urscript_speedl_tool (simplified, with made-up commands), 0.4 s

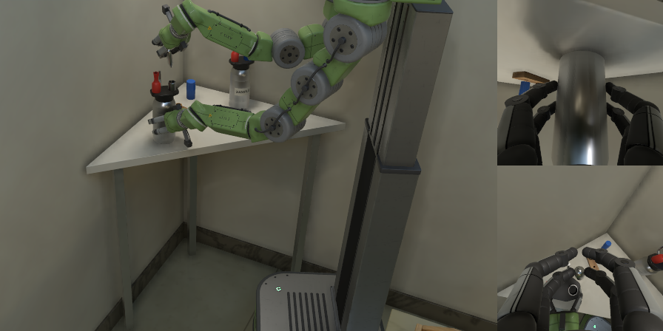R -210 804 1806, -32 68 66, 82 -16 56, 6, tips 18 -11 145, 18 11 144, -18 14 146, -18 -16 146. L -215 1057 1765, -49 54 69, -82 0 -58, 67, tips 18 43 146, 18 -40 147, -18 -40 147, -18 43 147. Base. Camera 1942, 3 57 82, 100 -6 0

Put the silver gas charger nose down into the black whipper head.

right: speedl(in_tool([-0.084, -0.005, -0.007, 0.50, 0.07, 0.02]), a=5)
right: rq_move(255)
right: set_thumb([0.000, 0.005, -0.001])
right: set_index([0.000, -0.006, -0.003])
right: set_middle([0.000, -0.005, -0.002])
right: set_ring([0.000, 0.007, -0.003])
left: speedl(in_tool([-0.001, -0.002, -0.001, 0.00, 0.00, 0.00]), a=5)
left: rq_move(150)
left: set_thumb([0.000, 0.000, 0.000])
left: set_index([0.000, 0.000, 0.000])
left: set_middle([0.000, 0.000, 0.000])
left: set_ring([0.000, 0.000, 0.000])
set_base([0.000, 0.000, 0.000])
